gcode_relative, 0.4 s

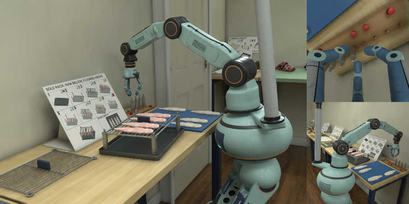R 475 -413 125, 0 2 -100, 100 -7 0, 32, tips 0 -26 146, 20 11 146, -20 11 146. Base. Camera 388 1421 495, -2 -97 -23, -100 3 -4

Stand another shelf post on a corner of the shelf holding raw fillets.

G91 G1 X5.4 Y-33.2 Z-4.5 A0.0 B0.0 C1.2 S34.2
M100 (thumb) 0.0 -0.2 1.2
M100 (index) 4.3 3.2 1.7
M100 (middle) -5.2 3.3 1.9
